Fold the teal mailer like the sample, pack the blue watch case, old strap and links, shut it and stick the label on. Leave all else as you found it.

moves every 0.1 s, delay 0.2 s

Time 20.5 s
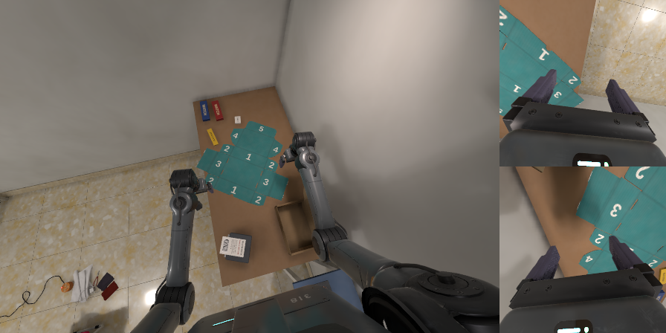C569 R552697332500600500403500476094e565648242 L444694293500600500403500476094e446650203

hold
B501502498
B505507492
B509514485
B514522477
B519529470
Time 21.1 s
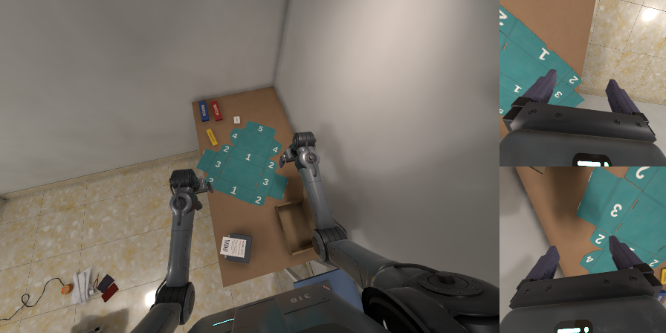C569 R553697332500600500403500476094e565648242 L444694293500600500403500476094e446650203

B524534463
B527539457
B531544452
B534549448
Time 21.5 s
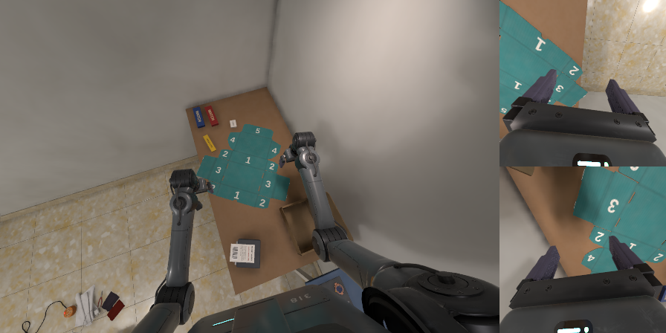C569 R552697332500600500403500476094e565648242 L444694293500600500403500476094e446650203

B536552444
B538554441
B540555440
B540556439
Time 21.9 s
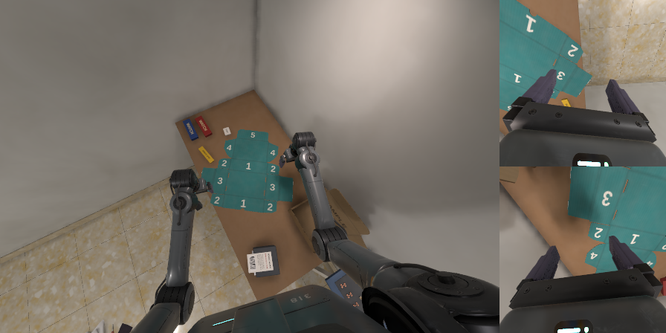C569 R552697332500600500403500476094e568648243 L444694293500600500403500476094e450650201

B540556438
B540555439
B538554441
B536551444
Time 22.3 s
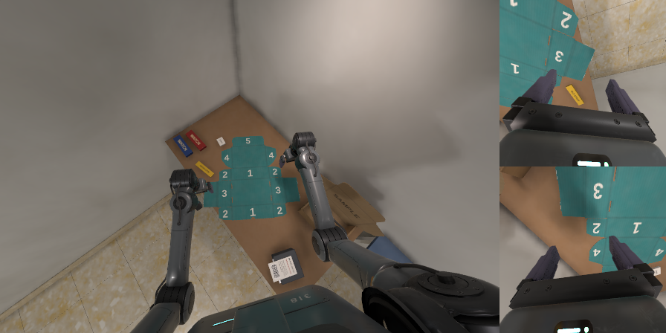C569 R552697332500600500403500476094e568648243 L444694293500600500403500476094e450650201

B533547449
B530543453
B527538458
B523533464
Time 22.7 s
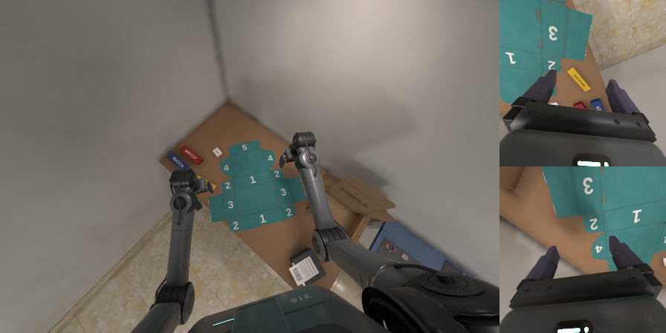C569 R552697332500600500403500476094e567648242 L444694293500600500403500476094e449650201

B518527471
B513521478
B509514486
B504506493
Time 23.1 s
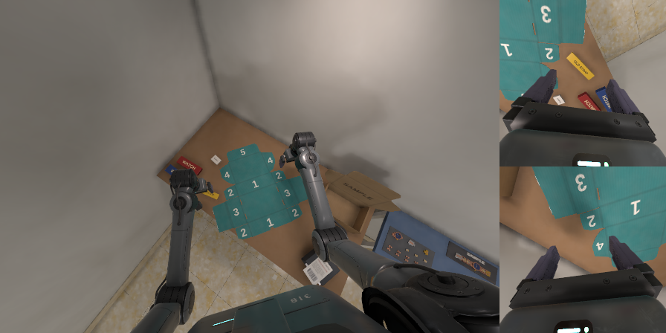C569 R552697332500600500403500476094e566648242 L444694293500600500403500476094e448650203

hold
hold
hold
hold
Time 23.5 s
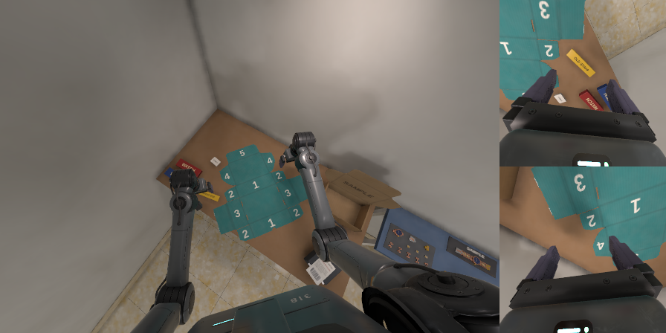C569 R552697332500600500403500476094e565648242 L444694293500600500403500476094e446650204

hold
hold
R503518501500498500460 L509522501500498500460
R506537501500496500460 L519544503500496500460
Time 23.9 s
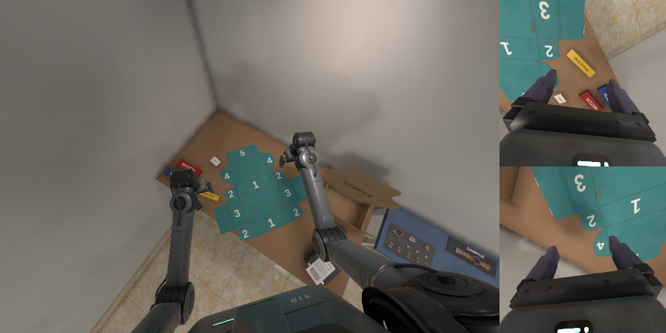C569 R552697332500600500403500476094e565648242 L444694293500600500403500476094e446650203

R507544500500496500460 L524552502500495500460
R507542501500496500460 L523550503500494500500
R506541502501496500460 L521547503501495500460
R507542502501496500460 L520544503501496500460
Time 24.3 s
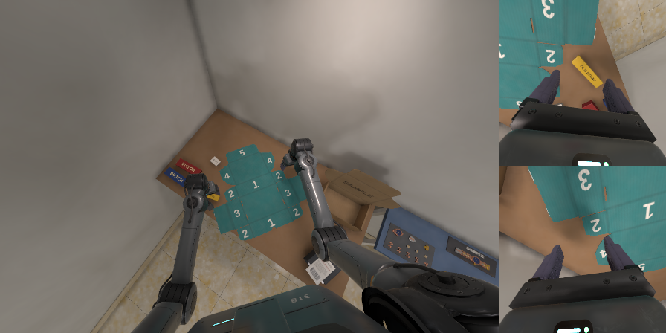C569 R555712332500600500404500471070e565648243 L452712294500600499405500470075e448650204

R507543501500496500460 L518542502500497500460
R506539502500496500460 L515536503500497500461
R504523501500497500460 L509521502
R501507500501499500460
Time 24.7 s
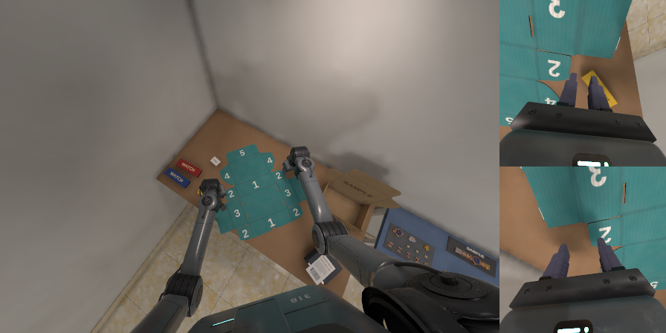C569 R558731333500600500406500465049e565647247 L460731295500600499407499464017e452649209

R500501500501500500473 L500500499
R499500499
hold
hold
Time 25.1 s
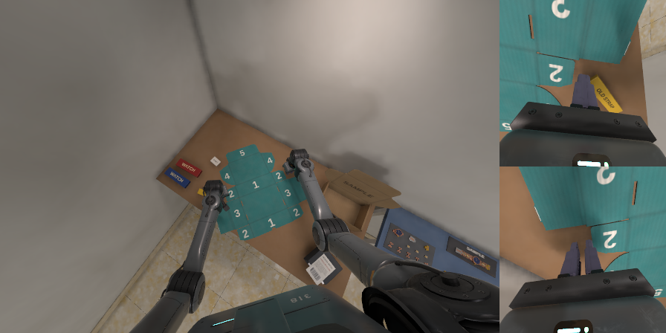C569 R558735333500600500407500464014e566647249 L462734295500600500407500463000e454649211

R500500500
hold
hold
R498510499 L502510501
R495520498 L505520502
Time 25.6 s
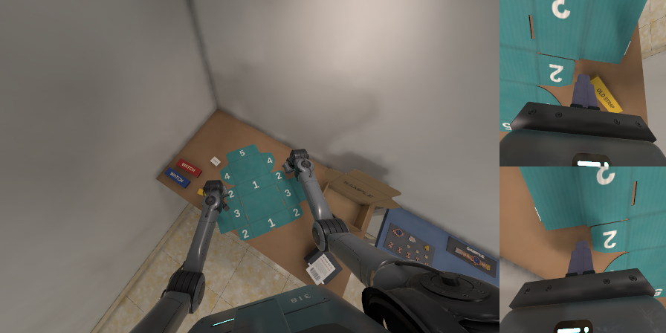C569 R558734333500600500407500464000e566647249 L462734295500600500407500463000e454649211

R496519498 L505518502
R497512500 L503512502
R497506499 L503507501
R496502498 L504502502
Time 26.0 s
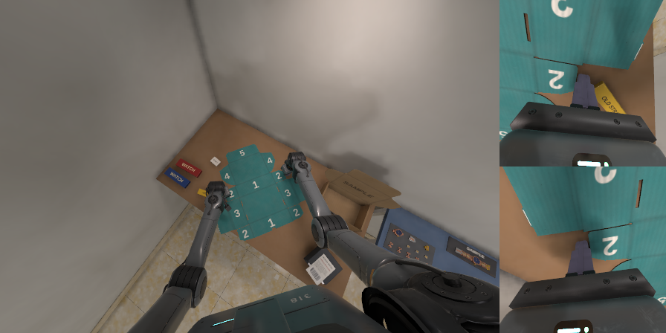C569 R557741332500600500407500464000e565646251 L463741296500600499407500464000e455648215

R495502497 L505501503
R494502499 L506500503501500499500
R491502507500497500500 L503500502501498499500
R486501516500494501500 L501499500500495499500
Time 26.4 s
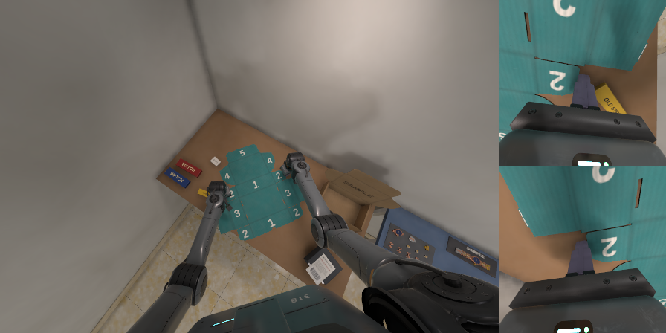C569 R556742332501600500407501464000e565645252 L464742297499600500407499463000e455647216

R481501524501492501500 L500499501500493499500
R480501523500493501500 L499499502500493500500
R487502511499495501500 L500499501
R491502504 L501499501501499499500
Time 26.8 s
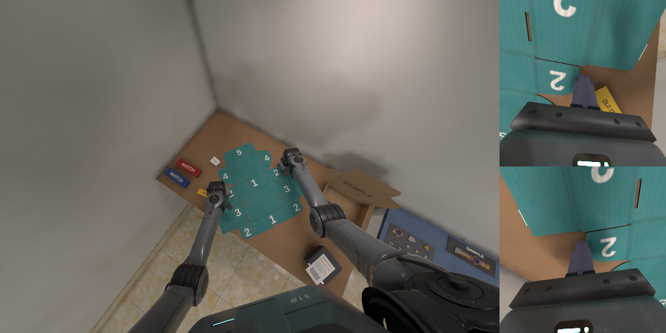C569 R552742339502600500410501456000e563642260 L464742296500600500410499456000e456647216

L502499501
hold
hold
Le494500500
Le487501500
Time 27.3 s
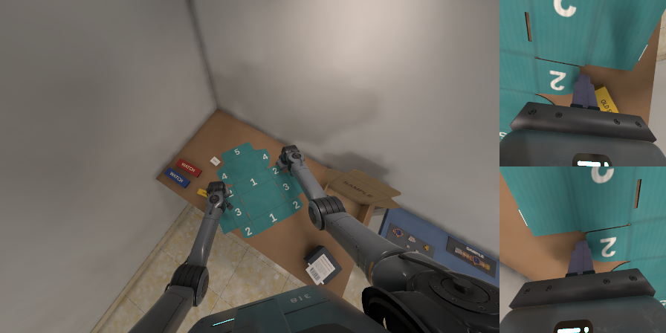C569 R551742341501600500411501454000e562639265 L464742296500600500411500454000e456647215

Le485501501
Le485500503
Le485499504
Le486499506
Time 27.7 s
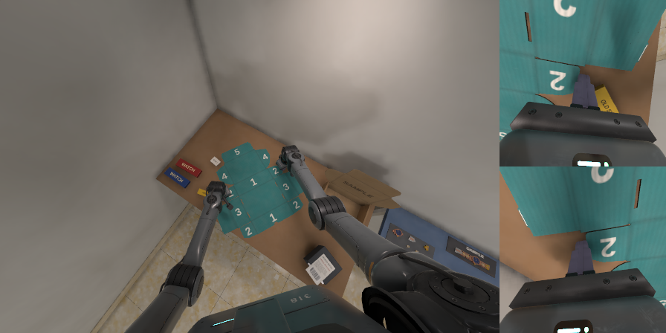C569 R551742341501600500411501454000e562639265 L464742296500600500411500454000e452648216

R495502498500500501500 L503501502
L504502503
R496502497 L505502503
R495501497500500502500
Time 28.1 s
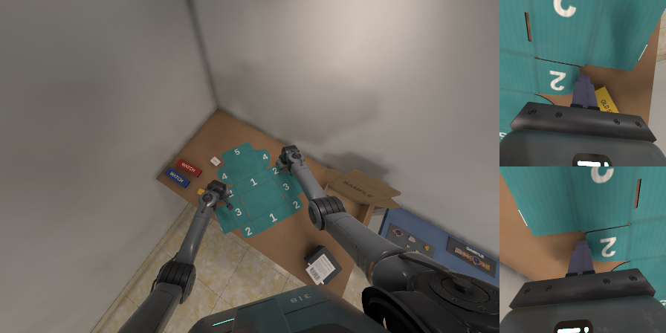C569 R551742341501600500411501454000e562639265 L464742296499600500411499454000e446647217

R494493497 L505502503501501499500
R492482496
R489477494
R486477492
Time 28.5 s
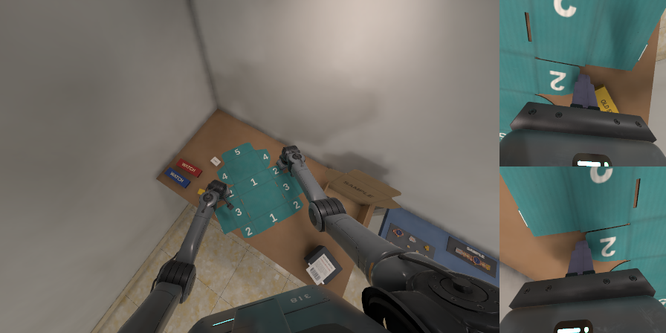C569 R551740341501600501411501455000e563640263 L464742296499600499411499454000e446647218

R482480490
R479484488
R476490487
R473497485
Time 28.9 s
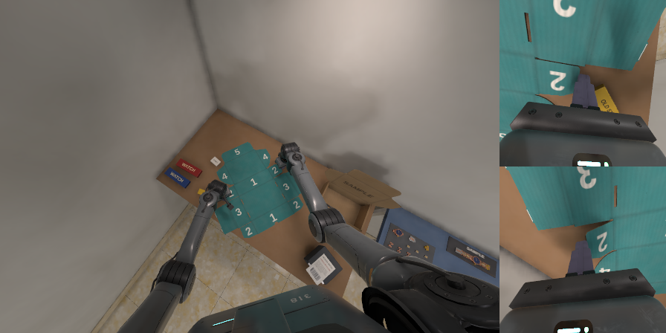C569 R547730339501600501411501455000e563644255 L464742296499600499411499454000e446647218

R474502486
R473507486
R474516487
R480523489
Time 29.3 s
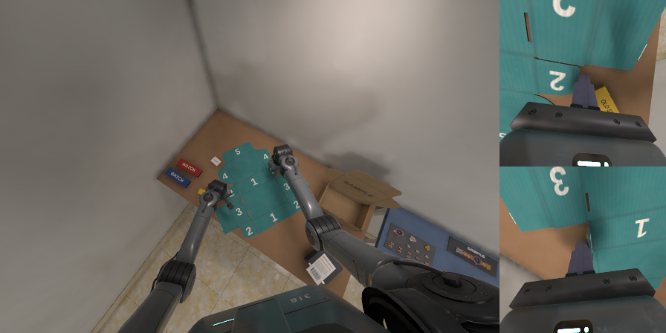C569 R536728333500600500411500454000e560646250 L464742296499600499411499454000e447647218

R487523493
R493521496
R498515499
R501510500 L505501503
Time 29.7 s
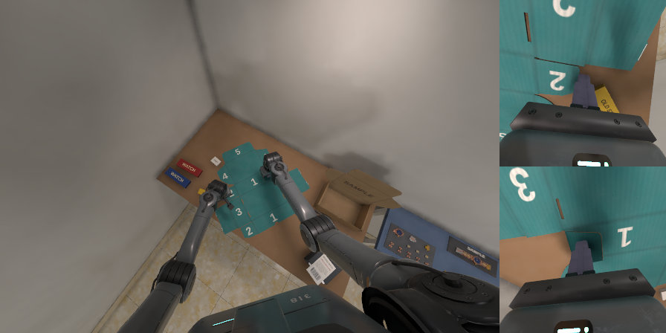C569 R526736328500600500411500454000e555645251 L464742296499600499411499454000e447647218

R501507500 L506493504
L508482505
L511476505
R500507496 L513476505
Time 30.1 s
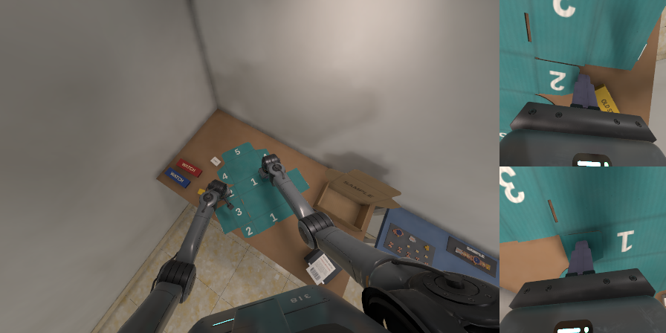C569 R525740328500600500411500454000e554644253 L464741297499600500411499454000e446647217

L517478507
L521481509
L524487511
L527494512
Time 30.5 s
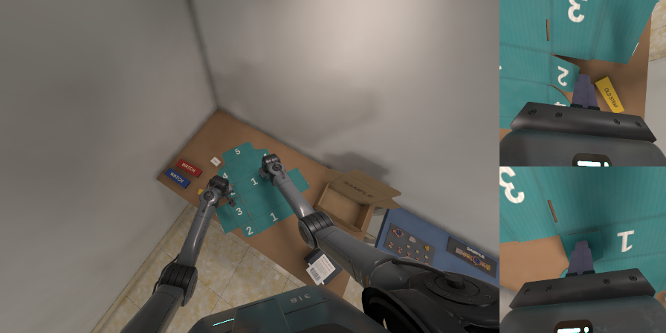C569 R525740329500600500411500454000e554644253 L468731299499600499411499454000e448648216

L527502512
L528509514e511489527
L527517513
L522523511
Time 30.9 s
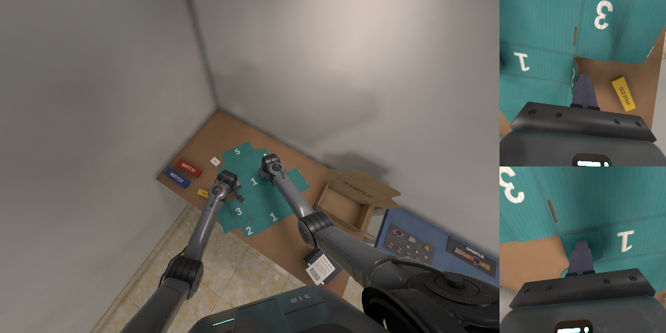C569 R525740329500600500411500454000e554644253 L479728304500600500411500454000e453646222

L515524506
L507521503e509485525
L502515500e504488519
R500506496 L499507498e500495509
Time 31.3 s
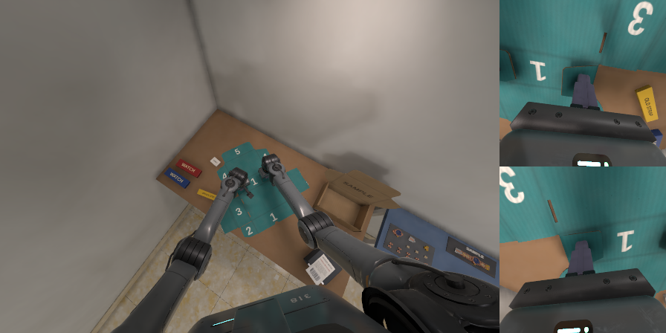C569 R525740329500600500411500454000e554644253 L489736309500600500411500454000e459639235

R503493498 L496491496
R507477500 L492475494
R511464503 L489464492
R518458506 L486459488
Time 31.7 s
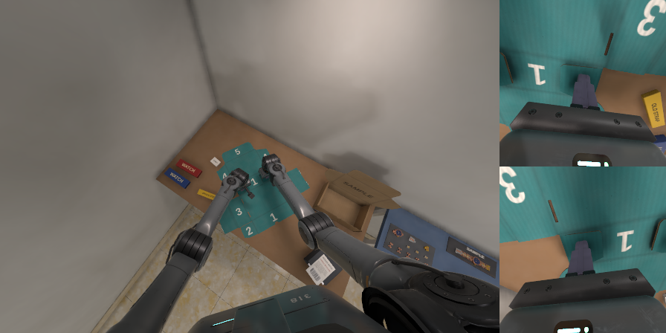C569 R526738329500600500411500454000e555645252 L489738310500600500411500454000e458637238

R526459503 L483461479
R537475490 L485476463
R545492477 L491492450
R547504468 L498504443
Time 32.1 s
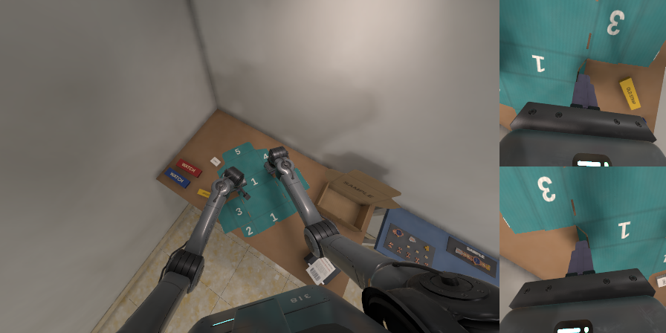C569 R533722330500600500411500454000e560647245 L484722304500600501411501455000e452646222

R543509466 L502509444
R540512465 L505513447
R539514464 L507514448
R539515464 L507515447
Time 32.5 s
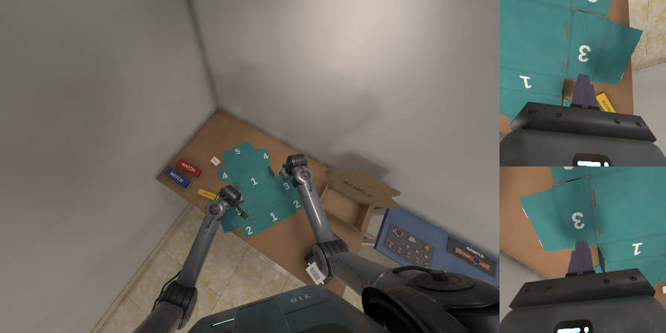C569 R553721318500600500411500454000e566650230 L482721281500600501411500454000e447650200

R537516465 L507516448
R535522467 L506522452e476496481
R529525473 L505525461
R517516485 L502516479
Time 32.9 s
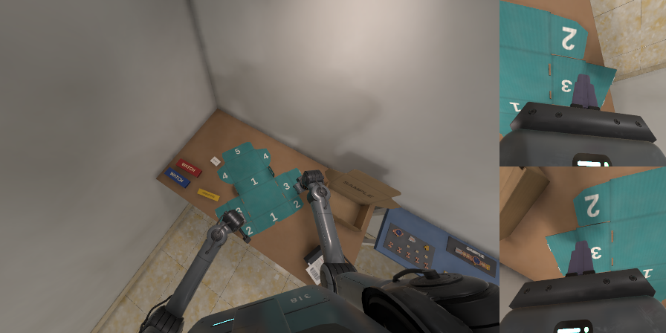C569 R569728302500600500411500454000e569650214 L485728259500600500411500454000e438650185

L501505494
hold
hold
R500510501 L503510503
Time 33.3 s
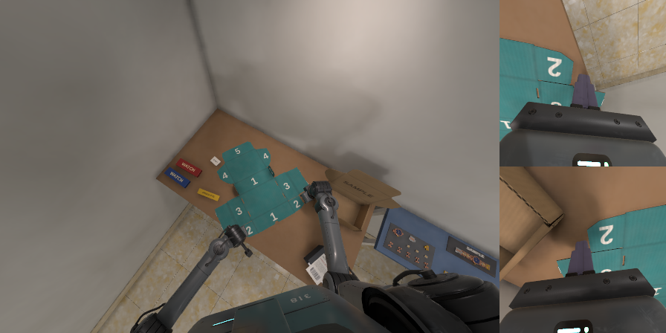C569 R578734294500600500411500454000e569650209 L486734248500600500411500454000e432649182

R500520503 L506519505
R499518503 L506518506
R498512500 L504513503
R495507496 L504507502
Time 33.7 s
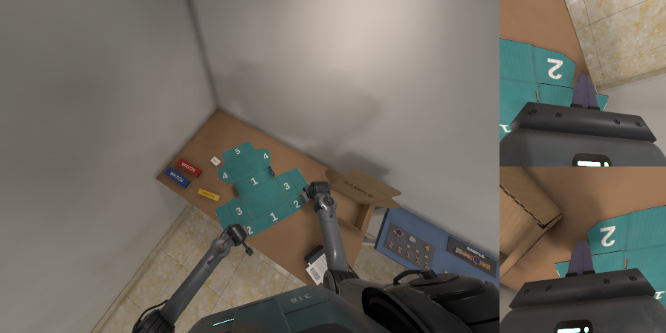C569 R577739295500600500411500454000e570650212 L487739249500600500411500454000e434649185

R493502496 L507502503
R493503496
R495501497
R494492497
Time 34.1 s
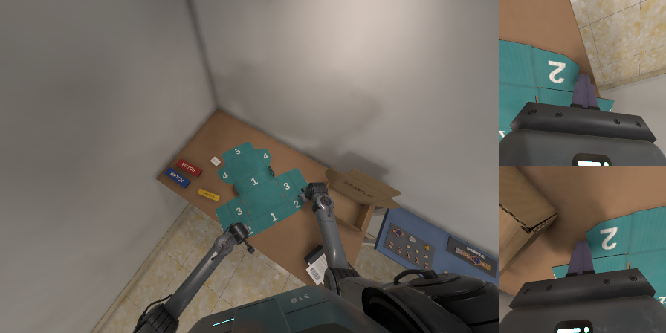C569 R576742295500600500411500454000e571650212 L489742250499600500411499454000e436650188

R492481496
R489477494
R485478492
R482480490
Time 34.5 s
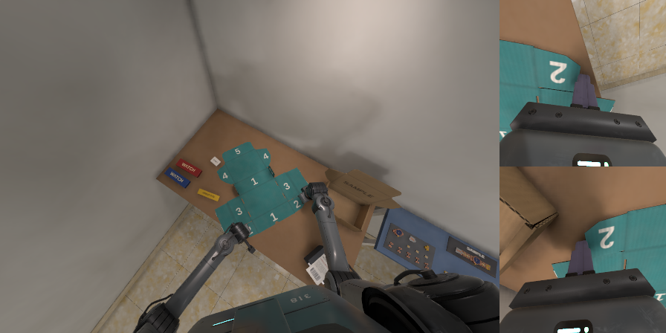C569 R576737294501600501411501455000e571650210 L489742250499600499411499454000e436650188

R479484488
R475490487
R472497485
R474503486
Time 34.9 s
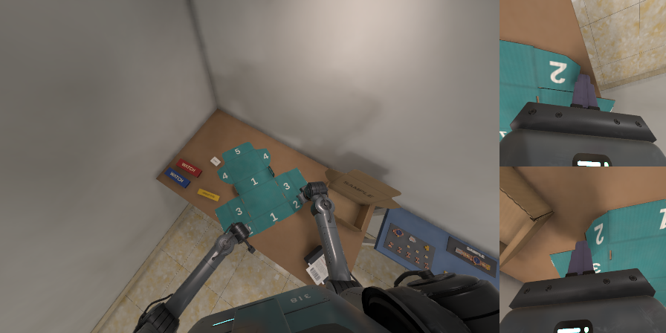C569 R569727291501600501411501454000e570648203 L489742250499600499411499454000e436650188

R474509486
R475517487500500500500
R480523489e500500501
R488523493
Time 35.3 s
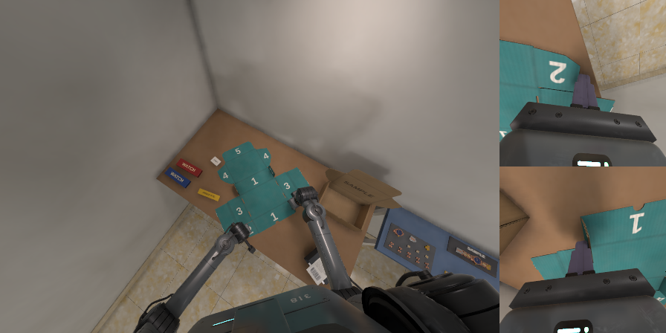C569 R558729285500600500411500454000e572648200 L489742250499600500411499455000e436650188

R492520496
R498514499
R500510501 L506500502
R501508501 L507492503
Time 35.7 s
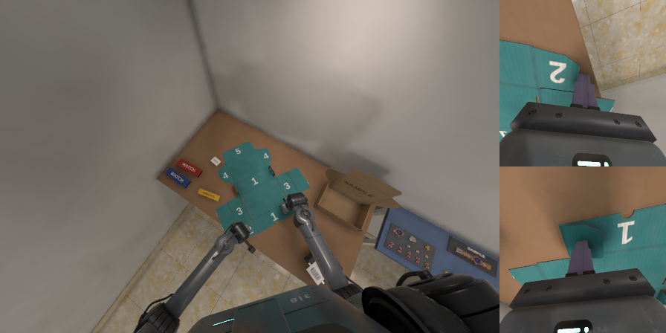C569 R551739281500600500411500454000e572648201 L489742250499600500411499455000e436650188

L509481504
L511475505
L514475506
L518477509
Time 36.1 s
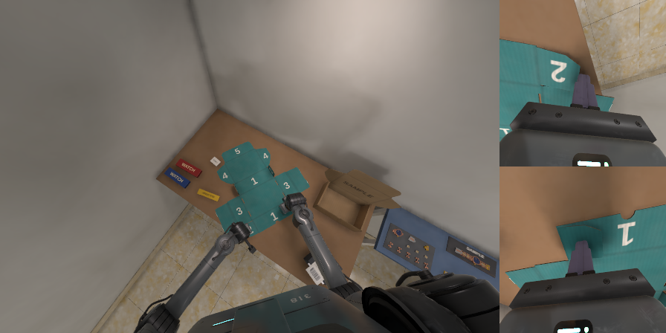C569 R551740282500600500411500454000e571648202 L490738250499600500411499454000e436650187

L521481510
L525488512
L528495513
L528503514
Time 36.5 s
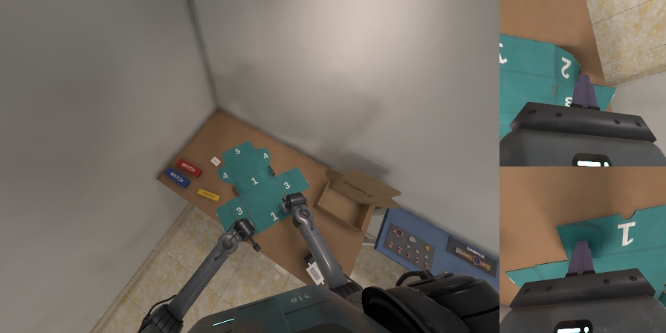C569 R551740282500600500411500454000e572648202 L495728253499600499411499454000e439650187

L527509515
L526517513
L521522510
L513523507
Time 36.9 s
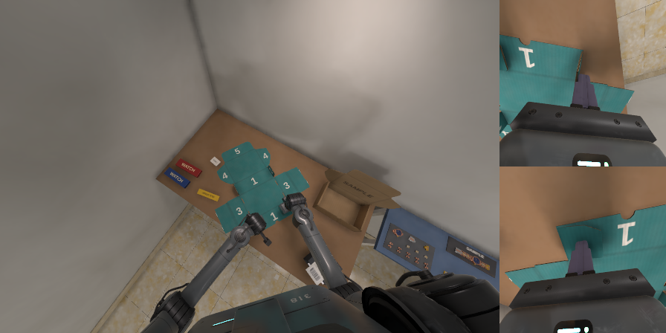C569 R550740282500600500411500454000e571648202 L508729259500600500411500454000e447651196

L506520504
L502514501
R501504498 L498504499
R506484501 L492480496
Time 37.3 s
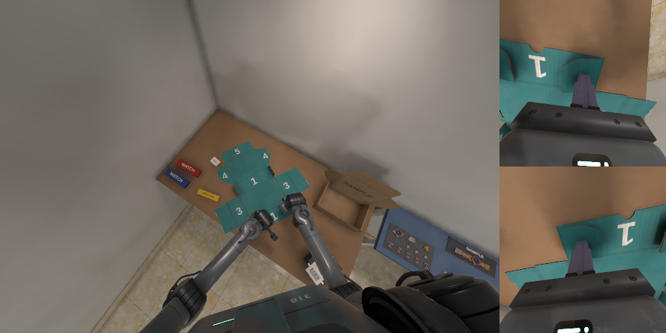C569 R550740282500600500411500454000e571648202 L515738263500600500411500455000e454650204

R511462504 L486457492500501500500
R512452509500497500500 L485452491500511500500
R508457511500492500500 L486461492500523500540
R493473513500481500500 L490478495500531501540
